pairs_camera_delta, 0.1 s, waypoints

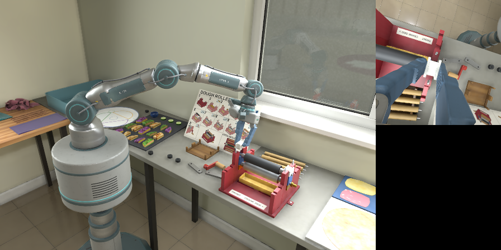R 227 79 1323, -22 96 18, -76 -29 59, 27. Base. Camera 838, 0 -90 -43

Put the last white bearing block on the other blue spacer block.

position x=+0 y=+0 z=+0 grip=-10 | base forward=+1 left=+0 turn_left=+0.0
